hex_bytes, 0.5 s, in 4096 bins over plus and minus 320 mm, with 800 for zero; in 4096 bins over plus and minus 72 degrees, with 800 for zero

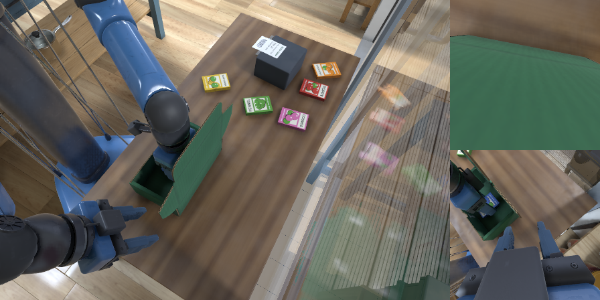R -136 524 127, 51 80 31, 49 3 -87, 46. L -93 639 304, 0 100 0, -48 0 -88, 55. Base. Camera 668, 2 88 48, 100 -3 0

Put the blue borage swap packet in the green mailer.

8008008008008008008217FD7FE8387FC7FB7FF471800800800
